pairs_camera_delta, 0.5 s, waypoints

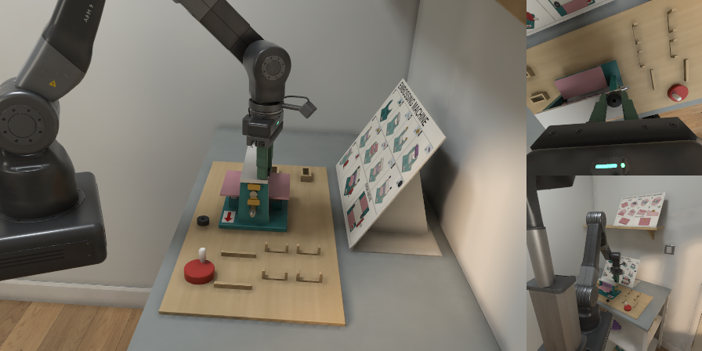R 3 -12 1060, -2 90 44, -28 41 -87, 25. Base. Camera 600, 3 -90 -44

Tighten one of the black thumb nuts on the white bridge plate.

position x=+0 y=+0 z=+0 rotation rx=-1.3 ry=+51.3 rz=+25.1 grip=-25 | base forward=+0 left=+0 turn_left=+0.0
